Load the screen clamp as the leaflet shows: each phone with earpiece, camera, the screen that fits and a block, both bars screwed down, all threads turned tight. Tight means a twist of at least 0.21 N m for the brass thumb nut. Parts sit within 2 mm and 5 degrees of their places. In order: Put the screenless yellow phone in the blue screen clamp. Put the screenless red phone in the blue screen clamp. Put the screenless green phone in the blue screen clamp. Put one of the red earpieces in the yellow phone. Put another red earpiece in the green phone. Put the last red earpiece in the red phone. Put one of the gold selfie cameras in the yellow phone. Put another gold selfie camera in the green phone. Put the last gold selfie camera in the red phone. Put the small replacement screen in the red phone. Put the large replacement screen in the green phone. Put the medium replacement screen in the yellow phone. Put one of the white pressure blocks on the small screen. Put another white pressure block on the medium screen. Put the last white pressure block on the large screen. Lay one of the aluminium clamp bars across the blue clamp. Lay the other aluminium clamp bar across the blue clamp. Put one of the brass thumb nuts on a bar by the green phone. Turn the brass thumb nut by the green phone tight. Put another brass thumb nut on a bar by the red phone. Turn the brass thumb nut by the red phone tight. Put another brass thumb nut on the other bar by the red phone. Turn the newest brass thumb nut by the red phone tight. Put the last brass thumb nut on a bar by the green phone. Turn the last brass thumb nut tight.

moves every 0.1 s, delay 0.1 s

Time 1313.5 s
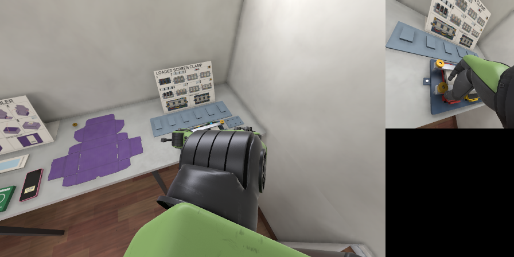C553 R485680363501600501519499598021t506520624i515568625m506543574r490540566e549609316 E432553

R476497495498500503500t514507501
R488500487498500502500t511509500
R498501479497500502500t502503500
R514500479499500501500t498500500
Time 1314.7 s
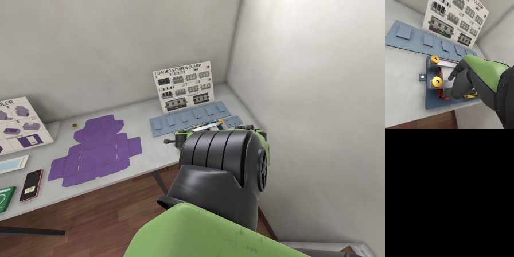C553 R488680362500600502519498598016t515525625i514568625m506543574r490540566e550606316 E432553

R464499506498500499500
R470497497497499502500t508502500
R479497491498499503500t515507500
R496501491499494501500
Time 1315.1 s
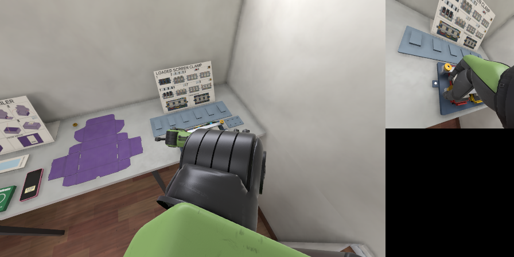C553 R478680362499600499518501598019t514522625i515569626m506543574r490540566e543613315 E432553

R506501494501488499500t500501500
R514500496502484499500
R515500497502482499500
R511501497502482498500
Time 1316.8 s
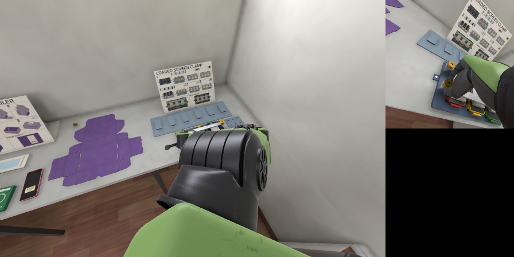C553 R483680360502600502483499598010t516530624i516567625m507543573r490540565e554605317 E432553

Rm500500497r500500497
Rt503535484i506465484m500500497r500500497
R501500500500500499500t502528489i504471489m500500497r500500497
R501500500t502523491i503476491m500500497r500501497
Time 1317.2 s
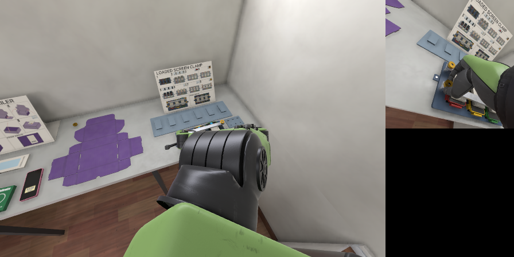C553 R483680360502600502482499598009t516531624i516566625m507543569r490540561e554605317 E432553

Rt502525491i502476491m500500497r500501497
R501500500500501500500t503530487i503471487m500500497
R502500500500504501500t504534485i505468485m500500497r500501498
R503500499500508501500t505536483i506466484m500501498
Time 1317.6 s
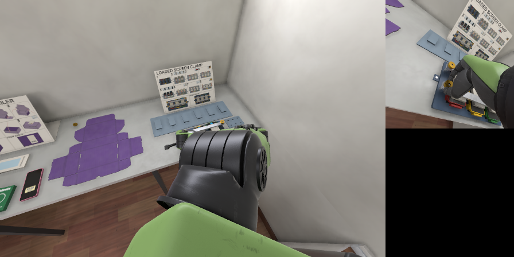C553 R483680360503600502483499599009t515530624i515565625m507543565r490541557e554605316 E432553

R503500500499510501500r500501499
R503500500499510501500m500501499r500501499
R504500499500510501500
R504500499500510500500
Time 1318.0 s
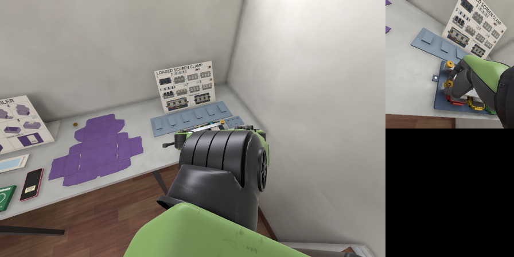C553 R483680360500600501496499600009t514531624i517565625m507545563r490543556e552607316 E432553

R504500499499511500500
R505500499500511500500
R505500499500511500500t509535484
R506501499500511499500
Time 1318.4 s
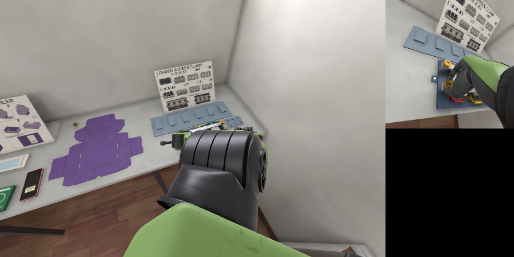C553 R483680360499600500509500600009t512531624i518565625m507545563r490543556e551609315 E432553

R504500499500511499500
R502500499500511499500
R502501499500510499500
R502500499500510500500t508536483i504468485
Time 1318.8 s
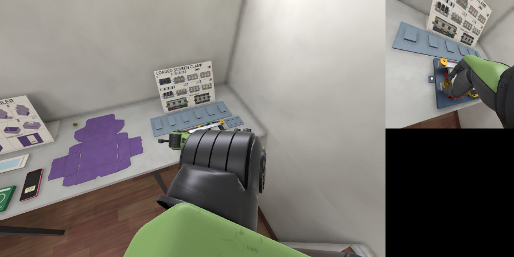C553 R484680360500600499524501597009t514531624i517564625m507545563r490543556e547611314 E432553

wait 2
Rt511536483
hold
R501500499500502499500
R501500499500505499500
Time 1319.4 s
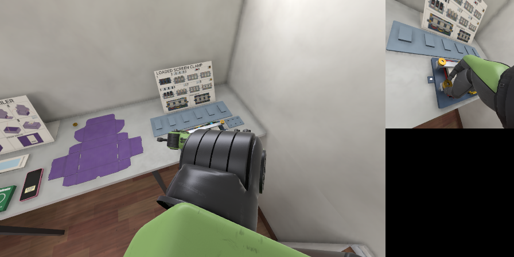C553 R484680360499600499530501595009t514531624i517564625m507545563r490543556e546612313 E432553

R500500499500508500500
R500500499500510500500
R500500499500511499500t512536483
R500500499500511499500
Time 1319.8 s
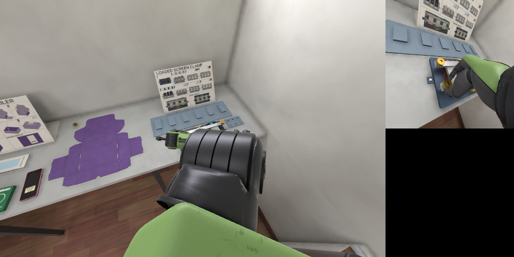C553 R484680360499600499538501593009t512531624i517564625m507545563r490543556e543614313 E432553

R500500499500510499500t514536482
R500500499500507499500
hold
Rt516536482i504468485
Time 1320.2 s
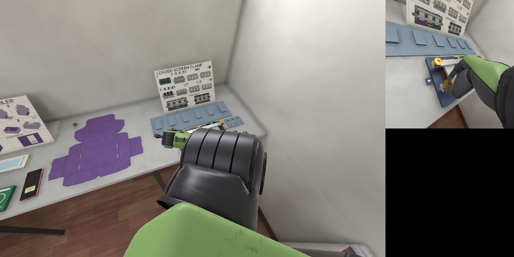C553 R483680360500600499549501587009t511531624i517564625m507545563r490543556e540616313 E432553

R500500499500501500500
R500500499500502500500
R500500499500505500500
R499500499500508500500t517536482i505469486
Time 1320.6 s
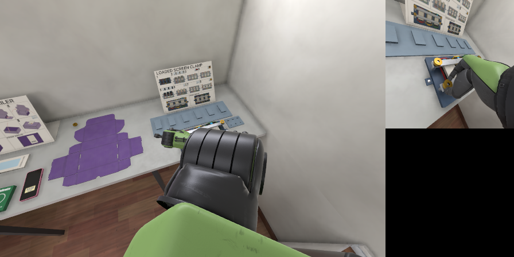C553 R483680360500600499549501587009t512531624i517564625m507545563r490543556e539616313 E432553

R499500499500511500500
R499500499500511499500
R499500499500511499500
R499500499501510500500
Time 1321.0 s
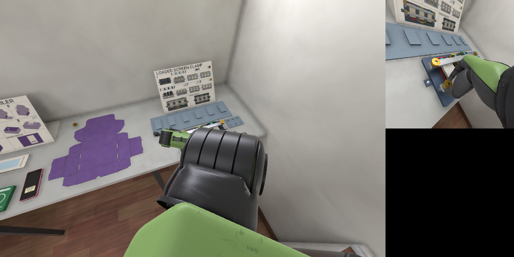C553 R483680360500600499559501580009t512530624i515565625m507545563r490543556e536617312 E432553

R499500499501507500500t518537481i506470486
R499500499500504500500
hold
hold
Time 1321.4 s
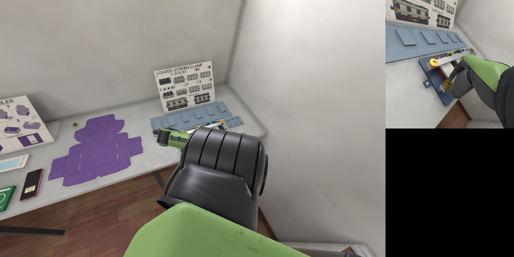C553 R483680360500600499566500575009t512530624i515565625m507545563r490543556e534618312 E432553

hold
hold
R499500499
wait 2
Rt510520494i502484495
Rt500499500i500499500
Rt500498500i500501500
R499501499t501497500i500502500
Rt501497500i500503500
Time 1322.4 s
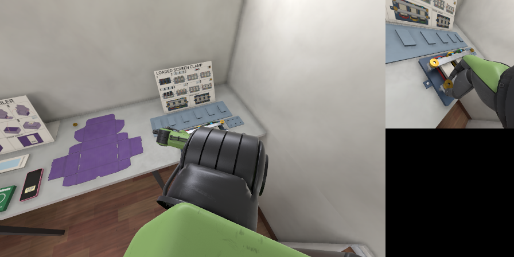C553 R483680360500600499566501575013t511528624i515567625m507545563r490543556e533618312 E432553

Rt502492500i500505500m500499503r500499502
Rt502494500i500506500m500499506r500498506
Ri500503500m500500506r500497507
Rt502500500i500499500m500500506r500498506
